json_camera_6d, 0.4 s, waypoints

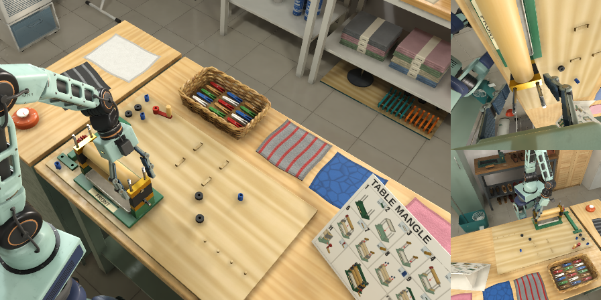R -255 95 1293, 26 77 58, 65 -58 48, 88. Base. Camera 1253, 3 -61 -79
{"arm": {"position": [-0.255, 0.095, 1.293], "rotation": [-0.713, -0.257, 0.652, 0.652, -0.584, 0.484], "gripper": 0.088}, "base": [0.000, 0.000, 0.000]}

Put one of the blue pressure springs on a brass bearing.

{"arm": {"position": [-0.254, 0.086, 1.281], "rotation": [-0.713, -0.258, 0.652, 0.653, -0.585, 0.481], "gripper": 0.088}, "base": [0.000, 0.000, 0.000]}
